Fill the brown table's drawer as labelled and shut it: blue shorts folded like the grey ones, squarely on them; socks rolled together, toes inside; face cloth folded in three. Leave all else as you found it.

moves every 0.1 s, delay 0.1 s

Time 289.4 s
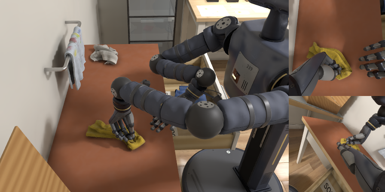C539 R535694444494600497412493453030t555604574i527644597m504653602r482645597l460623585e520672523 L491690428535583457552444435000t514456624i522448626m505456624r488453622l472451609e540621378

hold
hold
R497500498
R493500496
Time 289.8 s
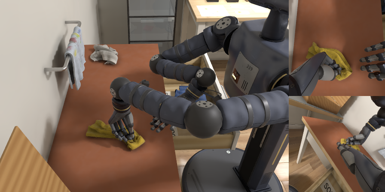C539 R535694444494600497412493453030t555604574i527644597m504653602r482645597l460623585e520672523 L491691428536583457552444435000t514456624i522447626m505456624r488453622l472451609e540621378

R487500492 L500500500
R482501490499500500500
R482502489
R484503490e497495500
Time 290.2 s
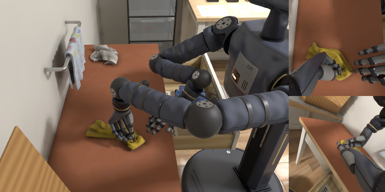C539 R530694441494600497412493453030t555604574i527644597m504653602r482645597l460623585e519671523 L490691428536583457552444435000t514456624i522447626m505456624r488453622l472451609e540621378

R487505491e497496500
R490509493
R494514496
R497517498
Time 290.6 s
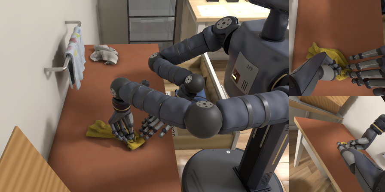C539 R524696437494600497412493453030t555604574i527644597m504653602r482645597l460623585e518670523 L490691428536583457552444435000t514456624i522447626m505456624r488453622l472451609e540621378

R499514499
R500509500
hold
Rm500499502
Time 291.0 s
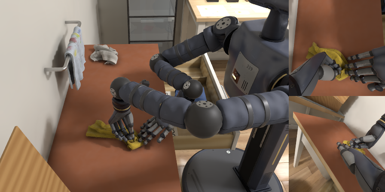C539 R523702436494600496412493453030t555604574i527644597m504655600r482645597l460623585e520673524 L491691428536583457552444435000t514456624i522447626m505456624r488453622l472451609e540621378

R500501500500500499500
Rm500498503
R500501500m500497504 Lt506463478
Lt505469482i496523489m500505496r500498500l500497501
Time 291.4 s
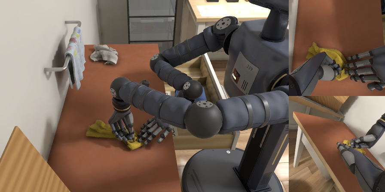C539 R523702436494600496412493453031t555604574i527644597m504655600r482645597l460623585e520673524 L491691428536583457552444435000t514456624i522447626m505456624r488453622l472451609e540621378

L499500500501500501500t502489494i498504498m499493500r500492500l499491501
Rm500496504 L498499501502500502500t501513501i499491499m499485501r499479502l499484501
L498499502504500503500t500521502i499486499m500482502r500484501l500484500
Rm501496504 L498499502505500504500t501525503i499485498m500486502r501491499
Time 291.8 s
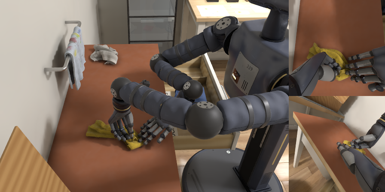C539 R523702436493600496412492453030t555604574i527644597m504654601r482645597l460623585e520673524 L490691428534585459553447434000t515456622i522442626m504448624r487440623l471440610e540621377

L498499502505500504500t500515501i499490499m500489501r501496499l501493499
Rm500496505 L497498502505500504500t500504500i499497500
L497498502505500504500i500501501
L498499502504500504500t500498500
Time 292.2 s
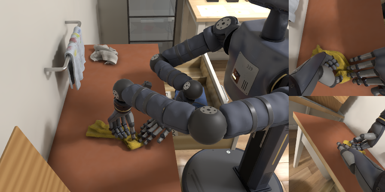C539 R523702436493600496412492453030t555604574i527644597m505654601r482645597l460623585e520673524 L489690430528589465556455430028t515475624i521431625m504433625r488433622l472431609e542622373

L499500501
L499500501501500501500
Rm500496504
hold
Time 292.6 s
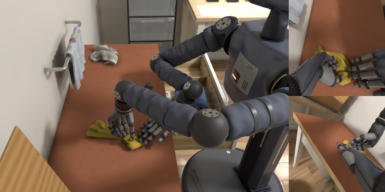C539 R523702436493600496412492453030t555604574i527644597m504654602r482645597l460623585e520673524 L488690430525591468557459429026t515474624i521432626m504433626r488433622l472430609e542622371

hold
Rm500496505 L500499500502500502500t500505500i500496500m500495500r500495500l500495500
L499497500505500504500t500512500i500488500m500488500r500489500l500488500e505496490
Rm500495505 L499494499509500507500r500489500
L500492498513500509500r500492500
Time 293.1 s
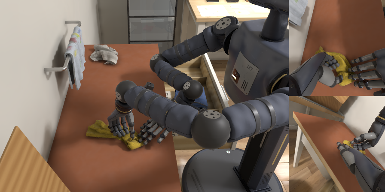C539 R523702436493600496412492453030t555604574i527644597m505654602r482645597l460623585e520673524 L488690431523593471559463428035t515478624i521428626m504428626r488428622l472426609e543621369

L502492496515500510500
L504492494514500511500
L509493489514499511500
L512494485513500510500
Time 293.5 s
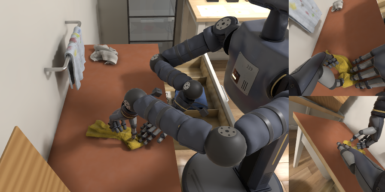C539 R523702436493600496412492453030t555604574i527644597m505653602r482645597l460623585e520673524 L488686429505600493563491423050t515486624i521420626m504421626r488420622l472419609e554625353

L510496486509500507500
L507498490506500504500
L504499496
Rm500496504
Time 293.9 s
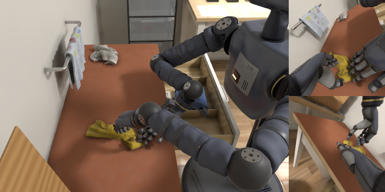C539 R523702436493600496412492453029t555604574i527644597m504653602r482645597l460623585e520673524 L492684425496600505563507423050t515486624i521420626m504421626r488420622l472419609e561628345

hold
hold
hold
L501501497t500495500i500505500m500505500r500504500l500505500
Rm499497505 L503503495t500494500r500505500
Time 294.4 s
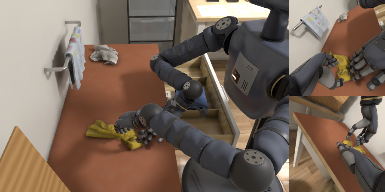C539 R523702436493600496412492453030t555604574i527644597m505653602r482645597l460623585e520673524 L492684425496600505563507423050t515486624i521420626m504421626r488420622l472419609e562628344

L505506492501500501500i500506500m500505500r500505500l500506500
L507508491t500499500i500502500m500501500r500504500
L505510493t500491499i500506499m500503499
L502513496t500498500i500501500m500502500e502502498
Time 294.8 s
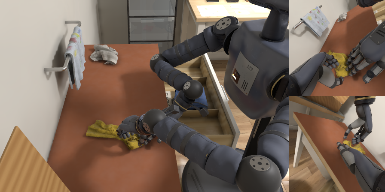C539 R523702436493600496412492453030t555604574i527644597m504653603r482645597l460623585e520673524 L495687421495600506563508423039t515481624i521426626m504426626r488426622l472425609e565629342

Rm500497503e499499500 L500515498t500494499i500506499m500503499r500506500l501506500
Rm500497502 L500514500t500503500i500499500m500500501r500500499l501500500
Rm500497502 L500511500
Rm500496502 L501510500m500499500r500497500l500497500
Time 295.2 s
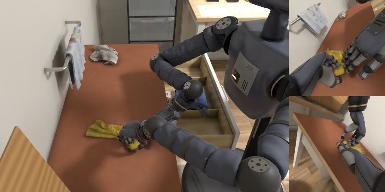C539 R523702436493600496412492453029t555604574i527644597m504652604r482645597l460623585e520672524 L495693421495600506563508423032t515476624i521430625m504428625r488429622l473428609e565630342

Li500498500
Rm500498500 L500503500500500500500
Rm500499500
Rm500498502 Li500498501
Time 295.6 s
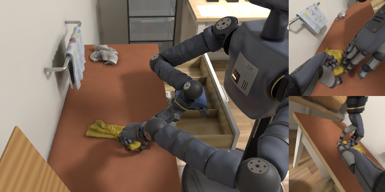C539 R523702436493600496412492453030t555604574i527644597m504654600r482645597l460623585e520673524 L495694421494600507563509423036t515479624i521429625m504428625r488427622l473426609e565632342

R501500501m500498502 Lm500500501
R502494503m500498503
R504487506501500498500m500497503
R505485509m500498503 Li500498500
R506487511
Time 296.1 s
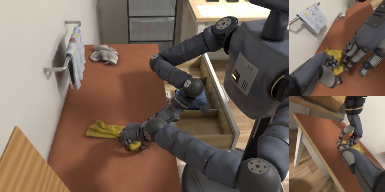C539 R524700438495600497412494453029t555604574i527644597m504652602r482645597l460623585e519672525 L495694421494600507563509423036t515479624i521428626m504428625r488427622l473426609e565632342

R507489513m500502499
R507491515
R508493517
R508495518
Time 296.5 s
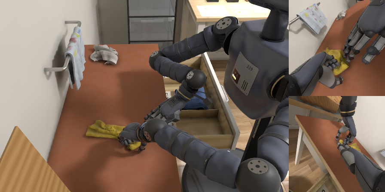C539 R527695443495600497412494453029t555604574i527644597m504653602r482645597l460623585e519671528 L495694421494600507563509423036t515479624i521427625m504428625r488427622l473426609e565632342

R505498512
hold
hold
hold
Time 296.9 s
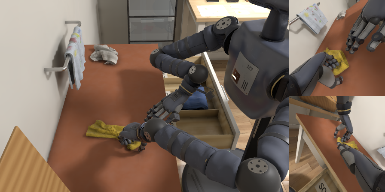C539 R529693449495600497412494453030t555604574i527644597m504653602r482645597l460623585e520670532 L495694421494600507563509423036t515479624i521427625m504428625r488427622l473426609e565632342

hold
Lt500497500i500504500m500504500r500505500l500504500
L500501500t500496501i500505500m500505500l500505500
L499501501i500505500m500505500r500506500l500505500
L499502501t500496500i500505500m500505500r500506500l500505500
